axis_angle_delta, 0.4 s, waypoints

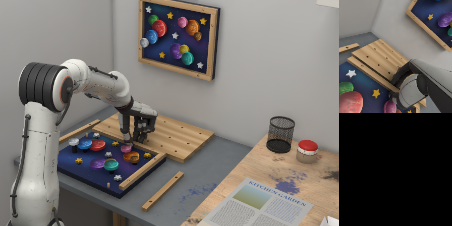R 664 166 43, -1 -3 -100, 100 2 -1, 21, tips 21 46 176, 33 88 177, 9 88 178, -14 60 80, -32 60 73. Base. Camera -470 -688 886, 75 47 -46, 55 -84 3

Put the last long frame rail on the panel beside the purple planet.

position: 0.0 0.0 1.3; gripper: 2.2; thumb: 0.0 -0.1 0.0; index: 0.0 0.0 0.0; middle: 0.0 0.0 0.0; ring: 0.0 -0.3 0.5; little: 0.1 -0.3 0.6
base: 0.0 0.0 0.0
